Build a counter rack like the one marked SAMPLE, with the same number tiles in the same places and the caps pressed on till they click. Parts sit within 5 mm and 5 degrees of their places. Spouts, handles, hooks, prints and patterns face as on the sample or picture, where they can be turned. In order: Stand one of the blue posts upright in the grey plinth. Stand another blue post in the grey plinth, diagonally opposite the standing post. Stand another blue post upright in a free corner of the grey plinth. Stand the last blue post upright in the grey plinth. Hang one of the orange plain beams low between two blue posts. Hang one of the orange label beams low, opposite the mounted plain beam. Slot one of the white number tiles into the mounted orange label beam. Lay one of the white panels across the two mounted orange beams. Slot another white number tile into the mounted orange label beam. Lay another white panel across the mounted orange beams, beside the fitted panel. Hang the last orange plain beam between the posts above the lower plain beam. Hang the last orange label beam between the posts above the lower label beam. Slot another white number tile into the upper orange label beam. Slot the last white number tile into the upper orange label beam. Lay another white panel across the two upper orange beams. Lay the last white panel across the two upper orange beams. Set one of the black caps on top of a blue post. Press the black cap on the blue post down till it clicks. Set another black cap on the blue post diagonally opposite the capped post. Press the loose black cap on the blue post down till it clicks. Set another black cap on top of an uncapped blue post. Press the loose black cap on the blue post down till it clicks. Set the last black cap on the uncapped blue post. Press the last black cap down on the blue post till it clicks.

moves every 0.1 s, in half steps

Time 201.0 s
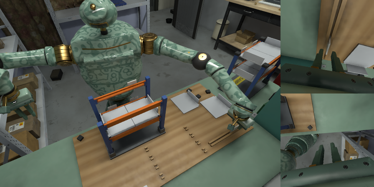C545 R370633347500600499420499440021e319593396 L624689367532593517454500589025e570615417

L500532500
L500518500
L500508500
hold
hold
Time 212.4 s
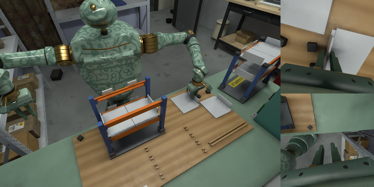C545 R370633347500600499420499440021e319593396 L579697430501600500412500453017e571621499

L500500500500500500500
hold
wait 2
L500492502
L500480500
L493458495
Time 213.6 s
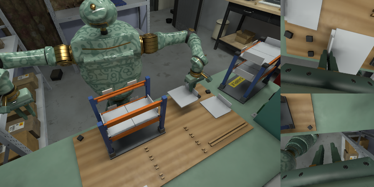C545 R370633347500600499420499440021e319593396 L570672423501600499412501453005e573617496

L441390461e533476441
L441388461e531476429
L441388461500502502500
L443388461
L441388461
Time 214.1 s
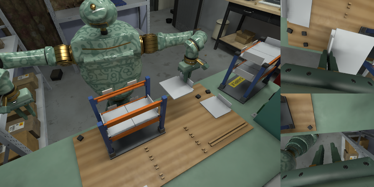C545 R370633347499600499420499440021e319593396 L555643413501600499411501453005e581610477

L440386459
L440386459
L441388461
L438396460e482422410
L432410454500502500500e472412421
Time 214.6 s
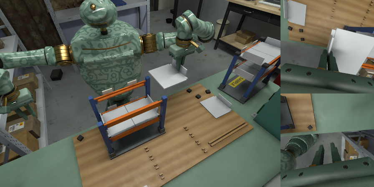C545 R370633347499600499420499440021e319593396 L539614402501600500412501453005e581592451

L418438446e463424414
L403468438
L396490431
L398504431
L414528445
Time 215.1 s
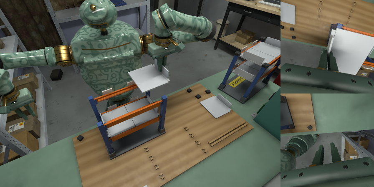C545 R370633347499600499420499440021e319593396 L514606386502600500411502454005e568579424

L436550460
L469568480496502501500
L493572493494502499500
L504556501494500499500
L502532504496500501500
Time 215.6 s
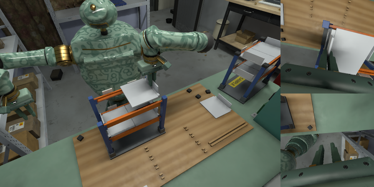C545 R370633347500600499420499440021e319593396 L506622381503600497411501454005e566588415

L500514502
L500504500498500500500
hold
hold
L502498504
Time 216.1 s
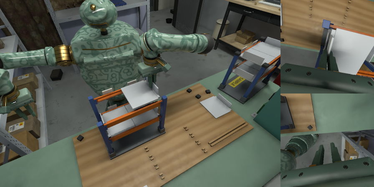C545 R370633347500600499420499440021e319593396 L506624381503600495411500455005e567589415

L505502505
L505506505
L504508503
L502508504
L499506504
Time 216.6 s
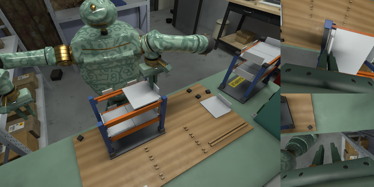C545 R370633347500600499420499440021e319593396 L507626382503600495411500455005e568590416

L499504504500498502500
L499502504
L498504502502500502500
L500506500504500501500
L500506500504500501500
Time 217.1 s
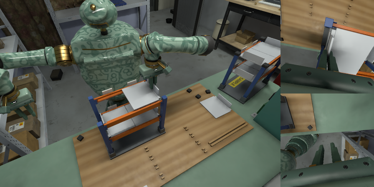C545 R370633347500600499420499440021e319593396 L507627382502600497411500454005e568592416

L500506500502500502500
L500504500502500502500
hold
hold
hold
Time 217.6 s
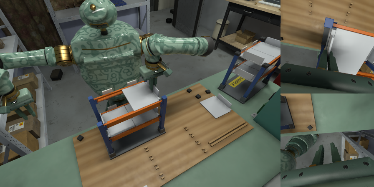C545 R370633347500600499420499440021e319593396 L507628382501600499411500454005e568592416

L500500502500500500516
hold
hold
hold
L500496500
L500482500
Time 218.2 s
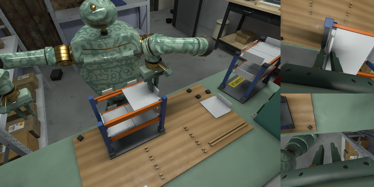C545 R370633347500600499420499440021e319593396 L507628382500600499411500454021e568592416

L500464502
L500438502
L506424503500500500504
L525438509
L548470516
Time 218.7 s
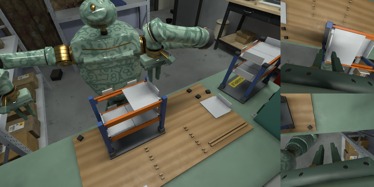C545 R370633347500600499420499440021e319593396 L509614382501600499411500454025e567584419

L576516524
L597548530500502500500
L603564533
L603566533
L603568533
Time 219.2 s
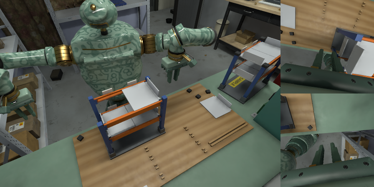C545 R370633347500600499420499440021e319593396 L534625390500600499411500455025e579593441

L603568533
L605566533
L605566533
L603566533500502498500
L603568533
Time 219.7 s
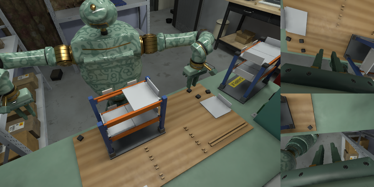C545 R370633347500600499420499440021e319593396 L561643399500600500411500455025e583606466

L603566533
L605566531
L605566531
L605568533
L607568532
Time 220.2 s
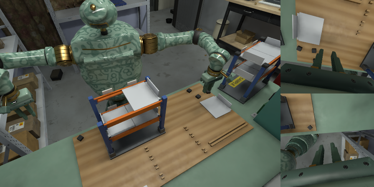C545 R370633347500600499420499440021e319593396 L586659406500600500410500456025e580611479

L605566531
Re498500500 L605566531500502498500e500510498
L605566531
L605566531
L596560528
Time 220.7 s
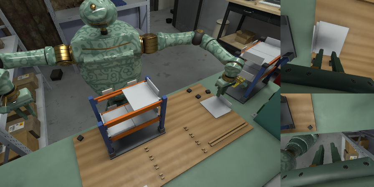C545 R370633347500600499420499440021e319593396 L616679416500600501410500457025e581612478

L573544521
L550528514
L525514505
L508504501
hold
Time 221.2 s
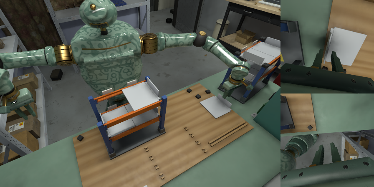C545 R370633347500600499420499440021e319593396 L628686420501600501410501457025e582611472

hold
L500510498
L499524496
L499540496
L500548500500500498500
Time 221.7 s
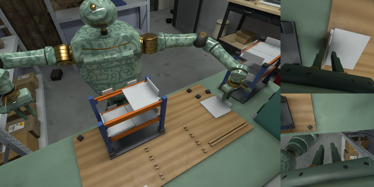C545 R370633347500600499420499440021e319593396 L628693419501600501410501457025e582612470

L500540502
L500524500
L500510500500500500500
hold
hold
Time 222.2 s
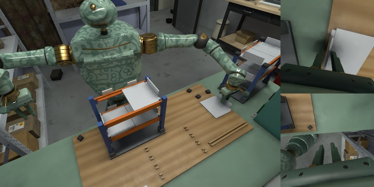C545 R370633347500600499420499440021e319593396 L628697419502600501410502457025e582612468

L498500500500500500475
hold
hold
L500498500
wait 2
L500492500
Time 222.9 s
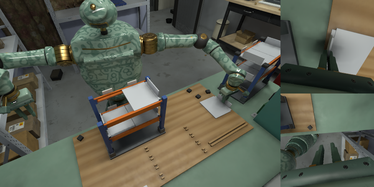C545 R370633347500600499420499440021e319593396 L628697419502600501410502457005e582612468

L498480500500502500500
L487462496500506500500
L470444490500514500500
L443430479500528500500
L419424470500540502500
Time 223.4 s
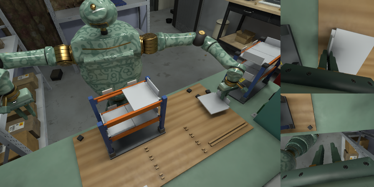C545 R370633347499600499420499440021e319593396 L621686417502600501405503468005e581611475

L405420466500548502500
L400420463500550502500e494502517
L400422463500550502500e498500502
L400422463500552502500e503496492
L400420463500552502500e505492479
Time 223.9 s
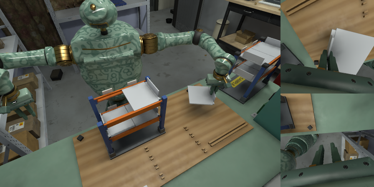C545 R370633347499600499420499440021e319593396 L594664406503600500401503517005e580611478

L398420463501552504500
L398422463502552504500
L398422463502552502500
L398420463500552502500
L398420463500552502500
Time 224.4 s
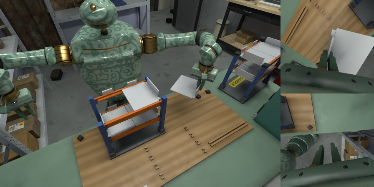C545 R370633347499600499420499440021e319594396 L567643396502600499420502560005e583607467

L398422463500552502500e498460422
L398422463502552502500e493450418
L398420463502552502500
L400422463500552502500
L400420463500552502500
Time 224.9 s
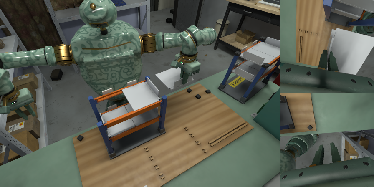C545 R370633347499600499420499440021e319593396 L541622386502600499456502590005e580594444

L401422465500550502500
L396426463500552502500
L394436461500552502500
L390454460500552500500
L383476457500550500500
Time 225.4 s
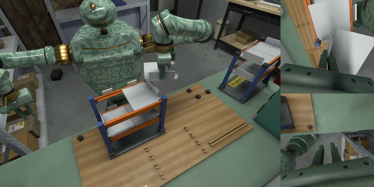C545 R370633347499600499420499440021e319593396 L516607376502600499497501600005e566578421

L379490455500550502500
L377498455500552502500
L377500453500552502500
L377500453500550502500
L377502453500550502500
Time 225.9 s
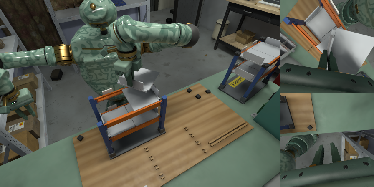C545 R370633347499600499420499440021e319593396 L484606364501600499542500591005e543572401

L377502453500552500500
L377502453498552500500e379494457
L381506457498550502500
L405528466500550502500
L432550475498546500500
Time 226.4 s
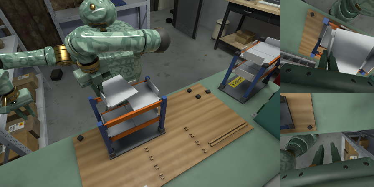C545 R370633347500600499420499440021e319593396 L452610353502600499581499558005e513571391

L464568485496536499500
L485574492496524499500
L496556497496510499500
L500534498
L500514500498500498500
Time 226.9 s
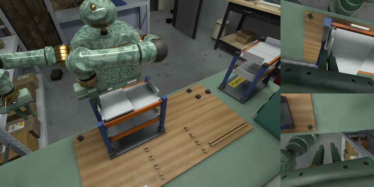C545 R370633347500600499420499440021e319593396 L448624351502600496589500546005e511579387

hold
L500498502
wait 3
L498498502
L496500501502500500500
L496504501
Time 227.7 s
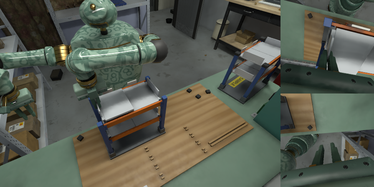C545 R370633347500600499420499440021e319593396 L448624351502600496589500546005e510579387

L498508502
L498508502
L500506502
L501504504
L499502504
